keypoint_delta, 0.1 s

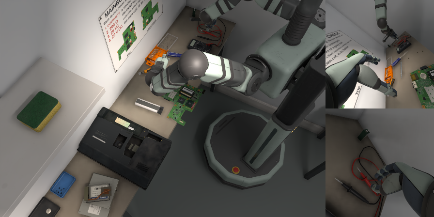R 227 1171 1177, 7 100 -4, 43 1 90, 18, tips 13 24 104, 20 55 105, 6 55 105, -8 34 56. L -26 1018 773, 7 94 34, -17 34 -92, 81, tips 12 10 103, 20 -89 104, 6 -89 105, -8 -34 55. Base. Camera 1971, -3 87 49, 100 4 0

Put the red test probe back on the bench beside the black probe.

R500481500494500489505500511t500492500i500508500m500508500r500500500 L500500500t500500500i500501500m500500500r500500501
